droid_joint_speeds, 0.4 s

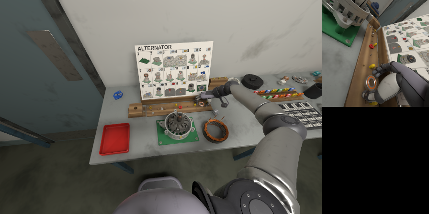R joints 80 60 79 62 -46 -55 -77, 548 -314 21, 1 0 -100, 49 87 1, 47, tips 13 10 104, 20 69 105, 5 69 105, -9 34 56. Torso joints 815. Base. Head -6 54. Camera 123 -10 617, 58 -6 -81, -10 -100 0

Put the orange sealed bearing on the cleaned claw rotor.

[0.00, 0.00, 0.00, 0.00, 0.00, 0.00, 0.00, 0.58, 0.000, 0.018, 0.000, 0.000, -0.020, 0.000, 0.000, -0.020, 0.000, 0.000, 0.000, 0.000, 0.000, 0.000, 0.000, 0.000, 0.00, 0.00]
